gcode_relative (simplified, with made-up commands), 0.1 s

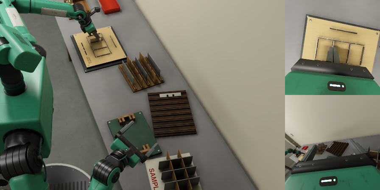R 491 -153 291, 68 72 -10, 66 -67 -33, 110. L 343 725 59, 41 11 -91, 25 -97 0, 0. Base. Camera 380 -934 1399, 9 66 -75, 99 -13 1

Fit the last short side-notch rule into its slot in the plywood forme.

T2 G91 G1 X0.4 Y-0.2 Z-1.4 A0.0 B0.0 C0.0 S0.0
